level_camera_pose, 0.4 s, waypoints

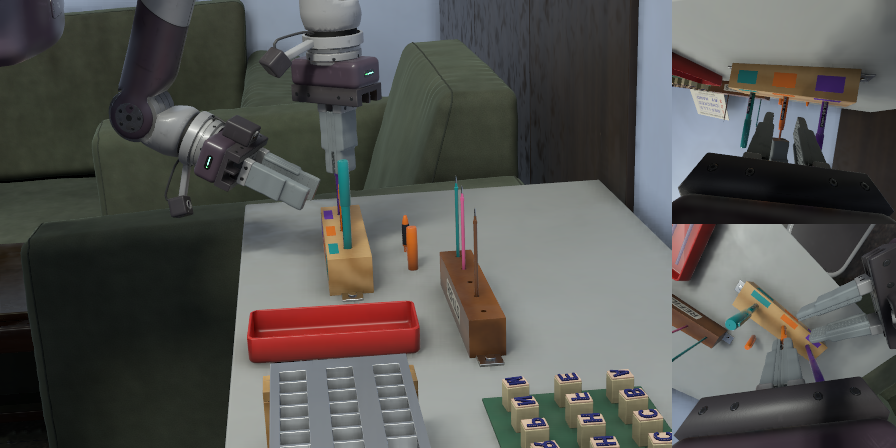R -14 337 1279, 0 100 -1, -80 1 60, 3. L -62 375 1293, 86 43 -26, 29 0 96, 30. Base. Camera 466, -2 31 95, 100 6 0
R496584570500600499420501560003 L484594573586543474529500596030 B500500500

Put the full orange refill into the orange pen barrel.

R496584570500600500420501560028
